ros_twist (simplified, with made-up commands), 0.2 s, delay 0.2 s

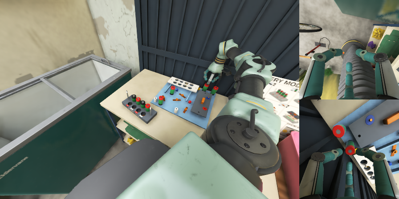R 308 -788 933, 0 -3 -100, 65 76 -2, 39, tips 0 -28 147, 24 14 147, -24 14 146. L 390 327 1063, 0 0 -100, 87 -49 -1, 39, tips 0 28 146, 24 -14 147, -24 -13 146. Base. Head -37 47. Camera 88 -50 1392, 54 -41 -73, -60 -80 0

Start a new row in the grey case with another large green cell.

right_twist: {linear: {x: 0.004, y: 0.008, z: -0.094}, angular: {x: -0.02, y: -0.03, z: 0.00}}
right_gripper: {position: 0.044}
right_thumb: {thumb_x: 0.000, thumb_y: -0.013, thumb_z: 0.003}
right_index: {index_x: 0.008, index_y: 0.004, index_z: -0.001}
right_middle: {middle_x: -0.009, middle_y: 0.004, middle_z: -0.001}
left_twist: {linear: {x: 0.000, y: 0.000, z: 0.000}, angular: {x: 0.00, y: 0.00, z: 0.00}}
left_gripper: {position: 0.040}
left_thumb: {thumb_x: 0.000, thumb_y: 0.000, thumb_z: 0.000}
left_index: {index_x: 0.000, index_y: 0.000, index_z: 0.000}
left_middle: {middle_x: 0.000, middle_y: 0.000, middle_z: 0.000}
cmd_vel: {linear: {x: 0.000, y: 0.000}, angular: {z: 0.00}}
head: {pan: 0.00, tilt: 0.00}
